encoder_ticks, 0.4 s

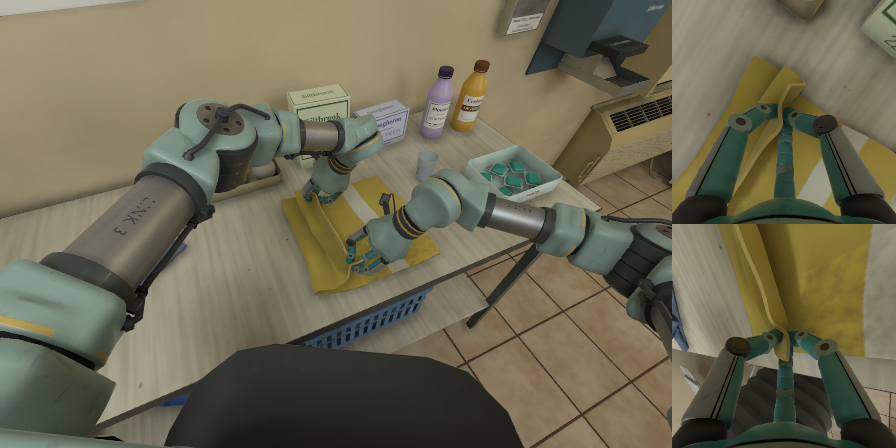R joints 67 32 -83 105 -117 69 -20, 455 -5 905, -2 54 -84, -37 -79 -50, 0, tips 0 -9 147, 6 5 147, -5 5 147. L joints 88 0 -118 54 -130 98 31, 641 107 907, 20 43 -88, 98 0 21, 0, tips 0 5 147, 11 -6 149, -6 -2 146. Torso joints 421. Base. Head 5 50. Camera 104 6 1451, 64 6 -77, 9 -100 0
2806,2417,1101,3242,720,2832,1820,0,0,-9,147,6,5,147,-5,5,147,3051,2046,711,2659,571,3160,2402,0,0,5,147,11,-6,149,-6,-2,146,421,0,0,2048,2104,2617

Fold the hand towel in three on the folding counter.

2774,2429,1116,3196,786,2806,1741,45,0,22,124,-29,-17,112,31,-18,111,3007,1966,679,2517,565,3170,2365,47,0,-25,124,-31,18,110,30,18,112,421,0,0,2048,2104,2617
